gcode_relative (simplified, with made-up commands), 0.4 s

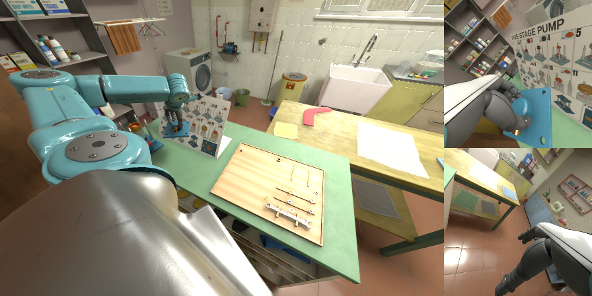R 371 -450 1142, 0 0 -100, 97 -24 0, 96, tips 15 -12 123, 21 106 124, 4 106 125. L 258 624 1067, 0 -1 -100, 14 -99 1, 37, tips 15 -21 125, 24 -73 126, 6 -73 125. Base. Head 53 45. Camera 89 65 1459, 43 57 -70, 80 -60 0

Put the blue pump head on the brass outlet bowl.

T2 G91 G1 X-46.6 Y63.7 Z8.5 A0.0 B0.0 C16.4 S21.4
